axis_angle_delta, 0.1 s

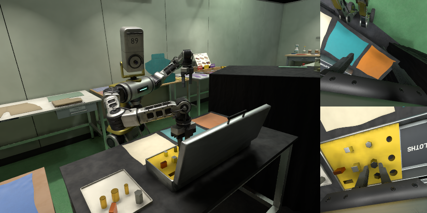R 523 -262 100, 0 0 -100, 38 93 0, 28. L 299 280 282, 0 0 -100, 0 100 0, 110. Base. Camera 855 -955 557, -52 80 -31, 85 53 -6

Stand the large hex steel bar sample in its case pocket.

right position: -0.7 -2.9 1.5; rotation: -0.01 0.01 -1.00 2.0
left position: 0.0 0.0 0.0
base: 0.0 0.0 0.0
